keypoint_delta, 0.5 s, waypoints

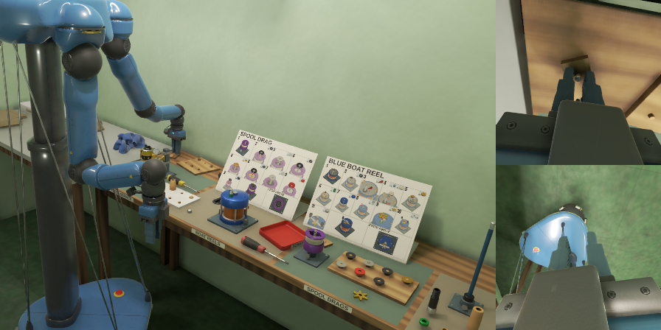R -235 733 1191, 0 100 0, -31 0 -95, 24. L -323 835 2256, -1 100 0, 77 0 -63, 15. Base. Camera 862, 3 36 93, 100 -8 0

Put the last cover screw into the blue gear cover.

R500500500 L500493500488500510512501491
